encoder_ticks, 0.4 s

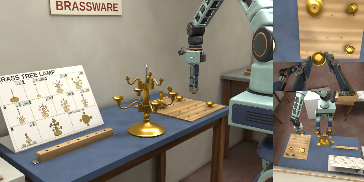R joints 42 43 9 90 -9 47 -41, 472 -328 140, 0 -1 -100, 19 -98 1, 44. Torso joints 402. Base. Camera -206 958 460, 61 -76 -23, -78 -63 -1
2531,2534,2147,3075,1951,2587,1581,44,402,0,0,2048

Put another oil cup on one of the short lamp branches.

2438,2433,2157,3107,1961,2658,1678,34,402,0,0,2048
